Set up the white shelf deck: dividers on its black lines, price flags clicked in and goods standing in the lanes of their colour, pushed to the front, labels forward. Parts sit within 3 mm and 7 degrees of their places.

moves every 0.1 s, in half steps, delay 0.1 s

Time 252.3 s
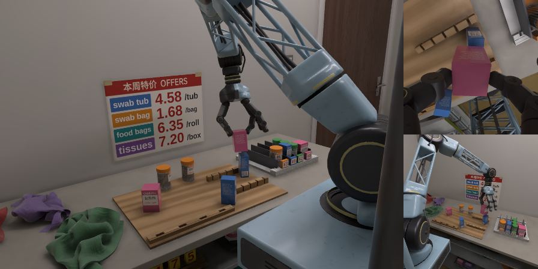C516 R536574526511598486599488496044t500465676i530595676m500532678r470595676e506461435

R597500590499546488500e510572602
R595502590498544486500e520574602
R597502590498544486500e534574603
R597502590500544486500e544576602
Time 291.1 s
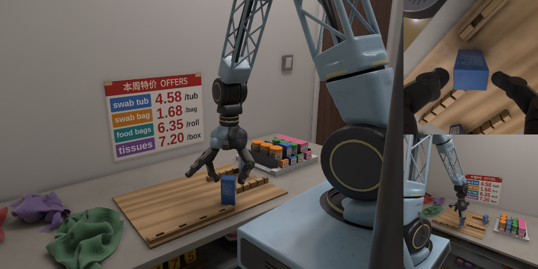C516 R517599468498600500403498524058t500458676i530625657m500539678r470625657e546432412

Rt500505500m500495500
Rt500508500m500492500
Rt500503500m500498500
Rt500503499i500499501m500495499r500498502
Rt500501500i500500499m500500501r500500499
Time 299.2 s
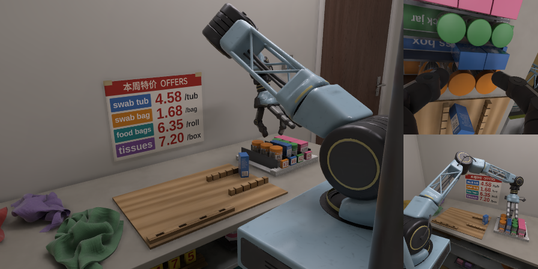C516 R570585554517596476573472438058t500458675i530622660m500539678r470623659e519480466

R454486453497406527500
R452494451497404525500
R452496451499404522500
R452500453500404520500
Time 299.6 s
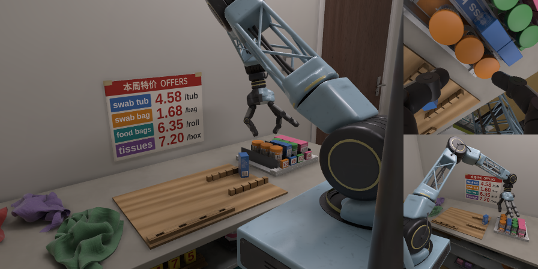C516 R559582544512598484599488501058t500458675i530624658m500539678r470623659e523463453

R450500451502404518500i500502498
R452500451504404518500
R452502451504404516500
R454504453503404512500
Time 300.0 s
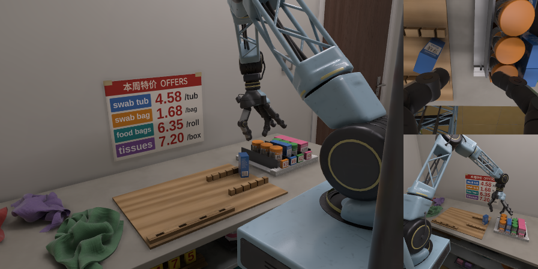C516 R549583534507599493574500567058t500458675i530623659m500539678r470623659e532450442

R452506453505404511500
R455508455507410509500
R463510460507422507500
R473514471504442504500
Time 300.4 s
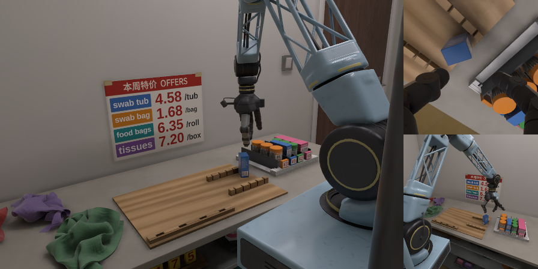C516 R539585524502600500515500599058t500458675i530623659m500539678r470623659e540442434

R482516482504464502500
R491512493502484502500
hold
hold
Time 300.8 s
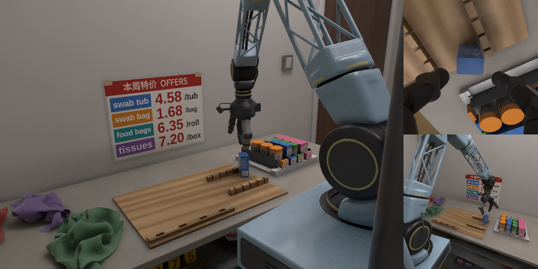C516 R536587521500600503491497600058t500458675i530623659m500539678r470623659e542441433

hold
R502526500498500500500
R504550500
R502558500
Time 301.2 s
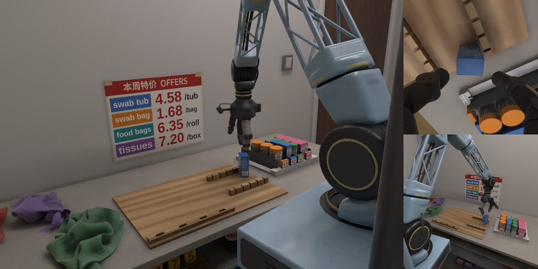C516 R536591521500600502491498600058t500458675i530623659m500539678r470623659e541443436

R502544498
R502524498
hold
hold
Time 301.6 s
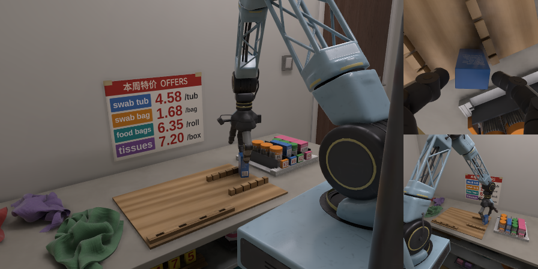C516 R536599521500600502492498600058t500458675i530623659m500539678r470623659e540446440

hold
hold
Rt500501500i500502498m500498500
Rt500505500m500495500
Rt500508500m500491500
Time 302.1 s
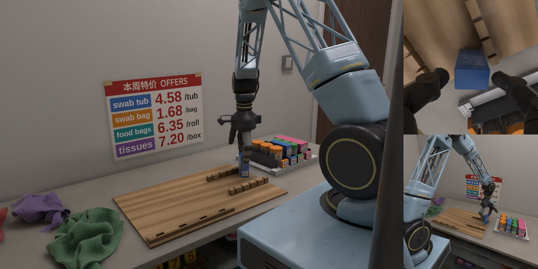C516 R536599521500600502492498600057t500458675i530623659m500539678r470623659e540446440

Rt500510500m500495500
Rt500504500m500495500
Rt500504500m500496500
Rt500501500m500496499
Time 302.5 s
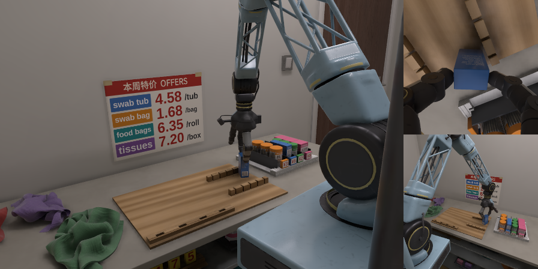C516 R536599521500600502492498600044t500466676i530622659m500533678r470623659e540446440

Rt500504499i500500499m500491498r500499501
Rt500507498i500495504m500487496r500495504
Rt500508498i500492506m500487496r500491507
R500496500t500509498i500493505m500487497r500491507e492500497
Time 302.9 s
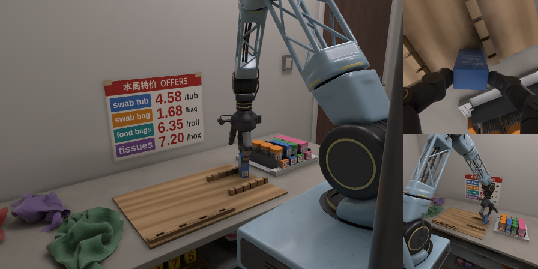C516 R536599521500600502492498600041t500466675i530617664m500531678r470620661e540446440

R500476500i500495503r500492506
R500452502500504500500i500499501r500492505
R507422511498518498500i500501499r500492505
R513406525496536496500r500492505
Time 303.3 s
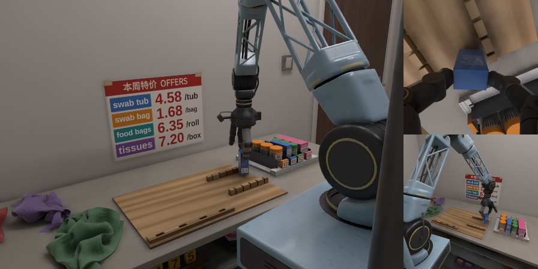C516 R537592521500600501494499600040t500467675i530606672m500531678r470609669e540443435

R521410542494558497500r500492505
R528428553493578495500
R533450563493590491500
R534468565493594489500
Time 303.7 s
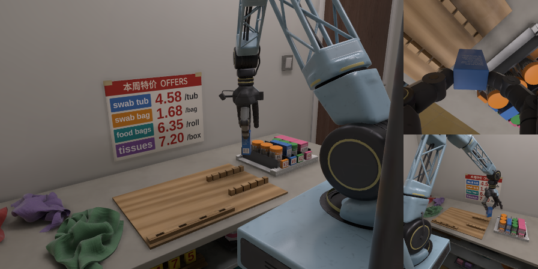C516 R542574530503600497540502592040t500467675i530603674m500531678r470601674e536445436

R534484565494596487500
R536492564496596484500
R534496565496594482500
R534498565498594482500
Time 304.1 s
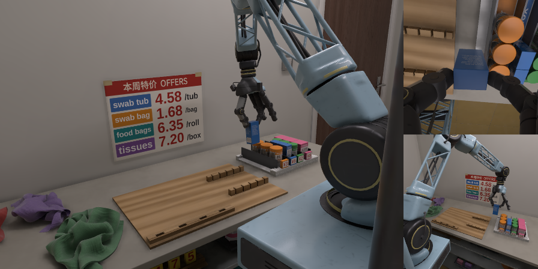C516 R549570544508599489590497544040t500467675i530603674m500531678r470600674e527457449

R536502566500594480500
R536502564501592478500e472586570
R533502563503590475500e480588569
R533502561503588475500e494588567
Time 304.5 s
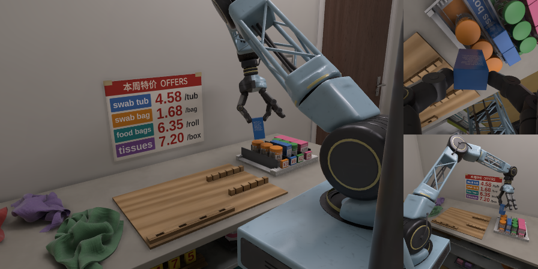C516 R556570557513597481596482477040t500467675i530603674m500531678r470600674e522475464

R533504557503582477500
R528508551505574477500
R520512538504556481500
R513514525503536488500
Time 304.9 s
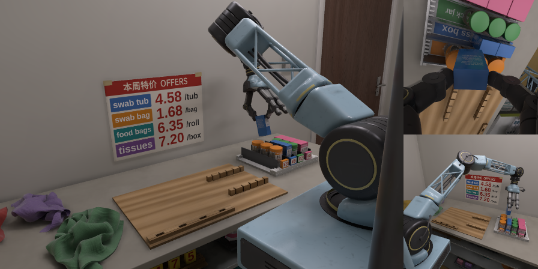C516 R562571569517595475563469428040t500467675i530603674m500531678r470600674e524491476

R508510513501516494500
hold
R500498500502500502500
hold
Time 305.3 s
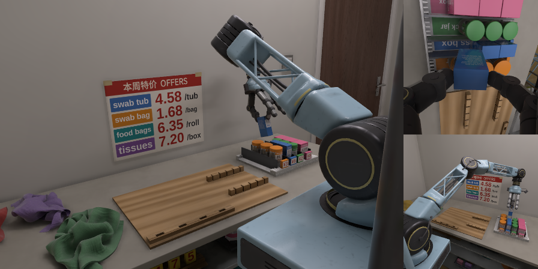C516 R564573571518595473553467422040t500467675i530603674m500531678r470600674e525494478

hold
R504522498
R507544495502500500500
R506552495
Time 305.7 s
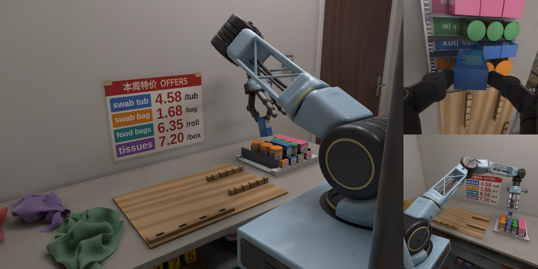C516 R564576571517595474553469421040t500467675i530603674m500531678r470600674e524494478

R502542498
R502526498
hold
hold
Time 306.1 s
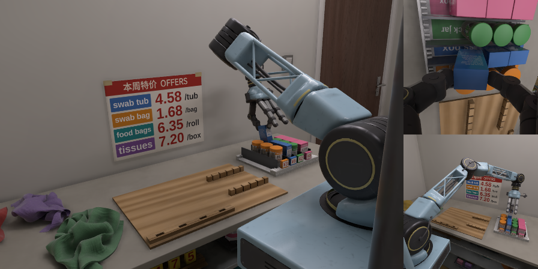C516 R565584570518595474553469421040t500467675i530603674m500531678r470600674e523496478

hold
R500502500
R500506500
R500514500
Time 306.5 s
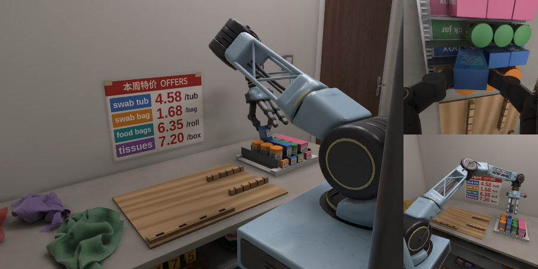C516 R565584570518595474553469421040t500467675i530603674m500531678r470600674e523496478

R500524500
R500538500
R500548498e491524507
R502548498e491522507
